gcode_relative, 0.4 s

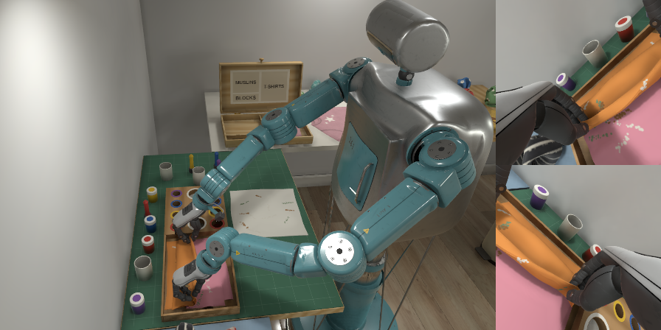R 620 -12 811, -10 -1 -100, 100 -1 -10, 0, tips 15 37 124, 21 52 125, 5 50 125. L 619 190 811, -10 0 -100, -100 0 10, 0, tips 15 -41 122, 21 -55 125, 4 -55 124. Base. Camera 598 814 1696, -15 -80 -59, -99 15 4

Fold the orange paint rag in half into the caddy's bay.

T1 G91 G1 X-1.7 Y0.0 Z-0.8 A0.2 B-2.5 C0.0 S0.0
T2 G91 G1 X-1.5 Y0.9 Z-1.8 A0.0 B-2.3 C0.0 S0.0
